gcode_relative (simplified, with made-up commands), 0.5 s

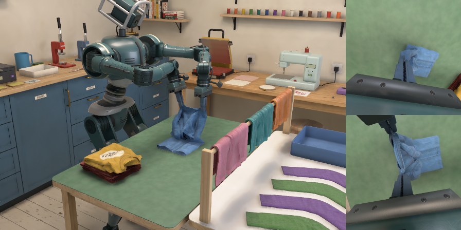R 384 45 962, 33 -4 -94, 0 -100 4, 3. L 514 48 959, 4 -4 -100, 2 -100 4, 4. Base. Camera 1336 -1485 1534, -52 79 -33, 83 55 0

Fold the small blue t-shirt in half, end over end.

T1 G91 G1 X0.0 Y0.0 Z0.0 A0.0 B0.0 C0.0 S0.0
T2 G91 G1 X0.0 Y0.0 Z0.0 A0.0 B0.0 C0.0 S0.0
M100 (base) -0.8 62.9 -0.1
